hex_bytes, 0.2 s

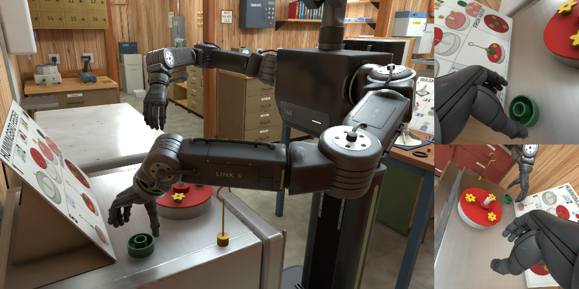R -166 272 907, 0 100 0, -2 0 -100, 41, tips 13 12 104, 18 66 106, 3 66 106, -10 67 103, -23 68 92. L -158 384 547, 0 100 0, 86 0 -52, 74, tips 12 4 104, 17 -83 106, 3 -83 106, -11 -83 102, -23 -83 88. Base. Camera 443, 0 35 94, 100 -1 0

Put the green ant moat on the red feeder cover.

8008008008008008007CF8008008008008008008008008008008008008008008007F880C8C780080080013C800800800800800800800800800800800800800800800800800800
